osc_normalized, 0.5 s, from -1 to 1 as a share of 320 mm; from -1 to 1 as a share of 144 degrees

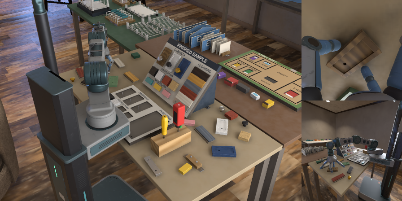R 478 549 20, -6 -4 -100, 54 -84 0, 67, tips 0 -43 157, 124 0 138, 0 43 157, -124 0 138. Base. Camera -657 -1077 1137, 57 59 -58, 71 -70 -1

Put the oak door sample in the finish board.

[0.000, 0.000, 0.000, 0.000, 0.000, 0.000, 0.31, 0.000, 0.021, 0.000, 0.000, 0.000, 0.000, 0.000, -0.021, 0.000, 0.000, 0.000, 0.000, 0.000, 0.000, 0.000]
